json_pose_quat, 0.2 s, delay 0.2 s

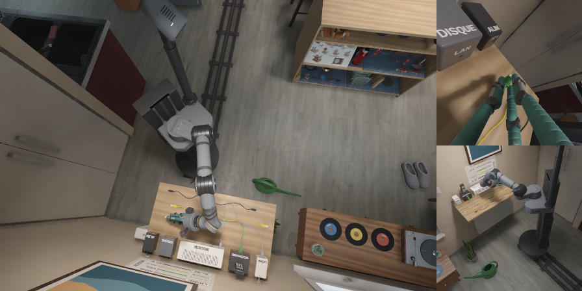R 393 -371 73, -62 -60 -50, -36 -35 86, 18. Base. Camera 567 -62 1368, -23 13 -96, 66 75 -6
{"arm": {"position": [0.393, -0.371, 0.073], "rotation": [0.460, 0.798, -0.339, -0.194], "gripper": 0.018}, "base": [0.000, 0.000, 0.000]}

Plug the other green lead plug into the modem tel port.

{"arm": {"position": [0.406, -0.359, 0.108], "rotation": [0.484, 0.839, -0.215, -0.126], "gripper": 0.000}}
